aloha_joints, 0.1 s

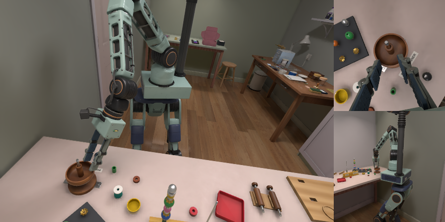R joints 59 40 37 115 -87 34 -77, 484 -323 885, 24 -40 -88, -86 -51 0, 40. Torso joints 358. Base. Camera 915 -210 1389, -80 24 -55, 21 97 13
[1.024, 0.696, 0.646, 2.007, -1.520, 0.595, -1.345, 0.29, 0.358, 0.000, 0.000, 0.000]

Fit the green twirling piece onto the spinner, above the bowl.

[0.998, 0.668, 0.673, 2.088, -1.535, 0.617, -1.250, 0.38, 0.357, 0.000, 0.000, 0.000]
